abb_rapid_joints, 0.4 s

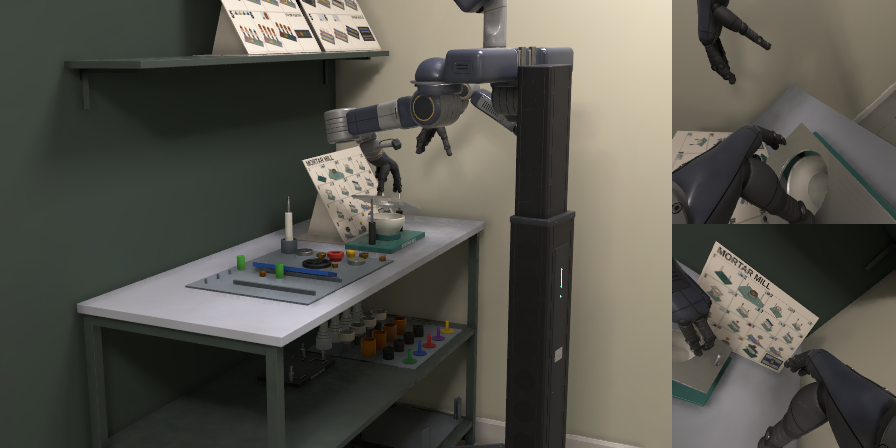R joints 83 60 -63 106 59 -85 8, 459 -395 275, 0 0 -100, 100 -1 0, 96, tips 15 -12 123, 21 106 124, 4 106 125, -13 107 122, -28 104 102. L joints -4 78 -93 57 102 -47 -37, 496 -180 167, 2 -3 -100, -3 100 -3, 96, tips 21 12 123, 24 -102 126, 6 -102 126, -10 -40 66, -22 -40 59. Torso joints 706. Base. Camera -1109 2172 644, 60 -78 -20, -79 -61 -1
T_ROB_R: MoveAbsJ [82.6,60.3,-62.7,106.4,58.8,-84.7,8.1], vmax, fine, tool0;
T_ROB_R: g_MoveTo 96.0;
T_ROB_R: Set_thumb [14.9,-12.0,123.1];
T_ROB_R: Set_index [21.1,105.7,124.2];
T_ROB_R: Set_middle [4.0,106.3,125.3];
T_ROB_R: Set_ring [-12.5,106.7,121.6];
T_ROB_R: Set_little [-28.1,104.4,102.2];
T_ROB_L: MoveAbsJ [-3.6,78.0,-92.6,56.9,102.5,-47.3,-36.8], vmax, fine, tool0;
T_ROB_L: g_MoveTo 96.0;
T_ROB_L: Set_thumb [20.9,11.9,123.3];
T_ROB_L: Set_index [24.1,-101.8,125.6];
T_ROB_L: Set_middle [6.1,-101.8,125.6];
T_ROB_L: Set_ring [-9.7,-40.0,65.7];
T_ROB_L: Set_little [-21.7,-39.6,59.2];
Set_torso [706.2];
Set_base [0.0,0.0,0.0];

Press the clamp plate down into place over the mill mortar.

T_ROB_R: MoveAbsJ [82.9,59.9,-62.9,106.3,58.6,-84.4,7.7], vmax, fine, tool0;
T_ROB_L: MoveAbsJ [-6.5,80.7,-94.2,53.4,104.3,-51.0,-32.8], vmax, fine, tool0;
T_ROB_L: g_MoveTo 79.0;
T_ROB_L: Set_thumb [15.2,-5.1,125.2];
T_ROB_L: Set_index [24.0,-93.5,125.9];
T_ROB_L: Set_middle [6.1,-94.1,125.1];
T_ROB_L: Set_little [-21.3,-39.6,58.6];
Set_torso [708.1];
Set_base [-0.3,-0.1,-0.1];
